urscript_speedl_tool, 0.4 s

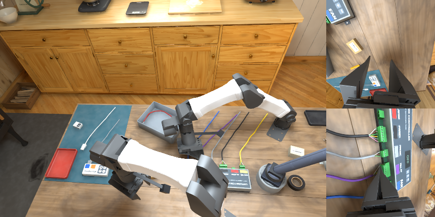R 104 849 425, 15 82 -56, -2 -56 -83, 0. L -124 731 261, 0 100 4, -55 3 -83, 53. Camera 880, -6 76 65, 100 8 0

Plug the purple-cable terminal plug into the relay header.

speedl(in_tool([-0.002, 0.000, -0.004, -0.04, 0.02, -0.02]), a=5) # right
rq_move(255) # right
speedl(in_tool([0.000, 0.000, 0.000, 0.00, 0.00, 0.00]), a=5) # left
rq_move(75) # left
